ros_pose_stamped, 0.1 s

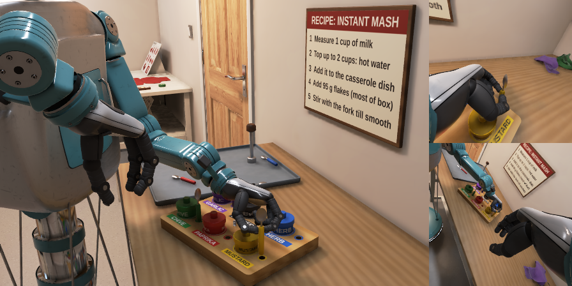R 378 -349 302, 0 1 -100, 50 87 0, 28, tips 15 26 125, 24 68 125, 6 69 125. L 535 -78 88, 27 -71 -65, -94 -35 0, 1, tips 18 -34 107, 18 -57 108, 7 -44 67. Base. Camera 632 -823 530, -23 92 -31, 97 23 -5
right_pose: {position: {x: 0.3780, y: -0.3486, z: 0.3019}, orientation: {x: -0.257, y: -0.966, z: -0.003, w: 0.001}}
right_gripper: {position: 0.0277}
right_thumb: {thumb_x: 0.0151, thumb_y: 0.0255, thumb_z: 0.1246}
right_index: {index_x: 0.0243, index_y: 0.0677, index_z: 0.1249}
right_middle: {middle_x: 0.0059, middle_y: 0.0688, middle_z: 0.1252}
left_pose: {position: {x: 0.5352, y: -0.0784, z: 0.0878}, orientation: {x: 0.745, y: -0.519, z: 0.345, w: 0.239}}
left_gripper: {position: 0.0012}
left_thumb: {thumb_x: 0.0175, thumb_y: -0.0344, thumb_z: 0.1068}
left_index: {index_x: 0.0185, index_y: -0.0572, index_z: 0.1079}
left_middle: {middle_x: 0.0066, middle_y: -0.0439, middle_z: 0.0675}
base: {forward: 0.0000, left: 0.0000, turn_left: 0.000}

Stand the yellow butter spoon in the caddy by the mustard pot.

right_pose: {position: {x: 0.3780, y: -0.3485, z: 0.3020}, orientation: {x: -0.257, y: -0.966, z: -0.003, w: 0.001}}
right_thumb: {thumb_x: 0.0149, thumb_y: 0.0254, thumb_z: 0.1246}
left_pose: {position: {x: 0.5362, y: -0.0763, z: 0.0837}, orientation: {x: 0.744, y: -0.521, z: 0.346, w: 0.235}}
left_gripper: {position: 0.0002}
left_thumb: {thumb_x: 0.0176, thumb_y: -0.0366, thumb_z: 0.1058}
left_index: {index_x: 0.0189, index_y: -0.0545, index_z: 0.1067}
left_middle: {middle_x: 0.0066, middle_y: -0.0440, middle_z: 0.0677}
